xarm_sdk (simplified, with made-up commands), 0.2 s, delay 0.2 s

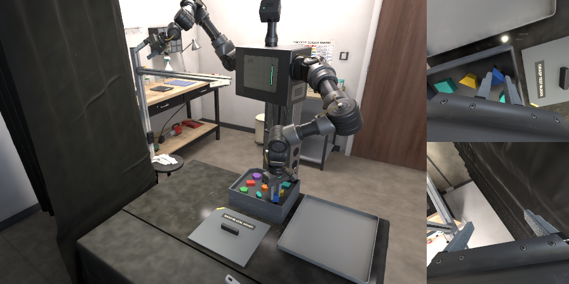R 528 -472 657, 60 -62 -50, 80 44 41, 110. L 415 335 110, 0 0 -100, 96 -26 0, 26. Base. Camera 1201 874 815, -58 -69 -43, -75 66 -4
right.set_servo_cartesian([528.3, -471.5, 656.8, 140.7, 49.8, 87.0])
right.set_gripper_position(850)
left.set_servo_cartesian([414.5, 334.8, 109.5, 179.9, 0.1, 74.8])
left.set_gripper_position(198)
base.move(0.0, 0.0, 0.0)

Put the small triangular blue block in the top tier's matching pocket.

right.set_servo_cartesian([528.2, -471.2, 657.0, 140.7, 49.9, 87.0])
left.set_servo_cartesian([415.3, 335.7, 105.2, 179.8, 0.2, 74.7])
left.set_gripper_position(1)
base.move(0.0, 0.1, 0.0)
